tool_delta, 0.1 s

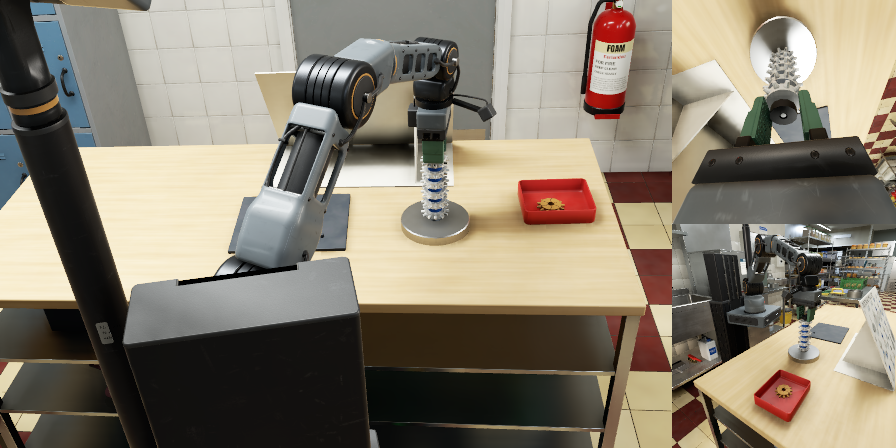R 131 730 1262, 0 100 -1, -22 -1 -97, 36. Base. Camera 1747, -5 57 82, 100 8 0

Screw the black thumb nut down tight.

R500500499500500440500 B500500500
